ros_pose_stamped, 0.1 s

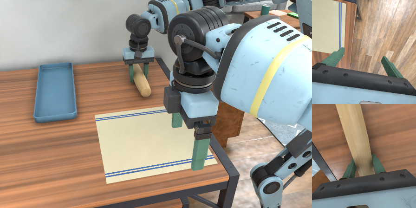R 519 -457 15, 0 0 -100, 100 3 0, 44. L 545 155 211, 0 0 -100, 0 100 0, 110. Base. Camera 712 556 572, -21 -81 -55, -97 24 3
right_pose: {position: {x: 0.5194, y: -0.4575, z: 0.0155}, orientation: {x: -0.695, y: -0.719, z: 0.002, w: 0.001}}
right_gripper: {position: 0.0440}
left_pose: {position: {x: 0.5446, y: 0.1554, z: 0.2107}, orientation: {x: 0.000, y: -1.000, z: 0.000, w: 0.000}}
left_gripper: {position: 0.1100}
base: {forward: 0.0000, left: 0.0000, turn_left: 0.000}

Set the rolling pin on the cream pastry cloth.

right_pose: {position: {x: 0.5194, y: -0.4575, z: 0.0240}, orientation: {x: -0.695, y: -0.719, z: 0.001, w: 0.000}}
right_gripper: {position: 0.0340}
base: {forward: 0.0000, left: -0.0001, turn_left: 0.000}
